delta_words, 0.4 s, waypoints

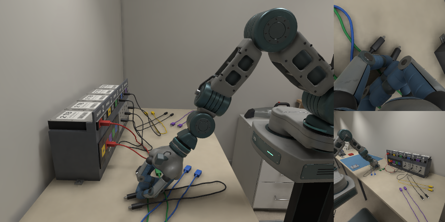R -62 419 488, -62 76 -19, -28 1 96, 0, tips 0 -5 155, -23 0 95, 0 10 155, 16 0 125. Base. Camera 434, 1 33 95, 100 -3 0

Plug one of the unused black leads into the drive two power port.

R right 26 up 16 away 8 tipaway 0t500514491i499500503m500484490r504500495 B500500500
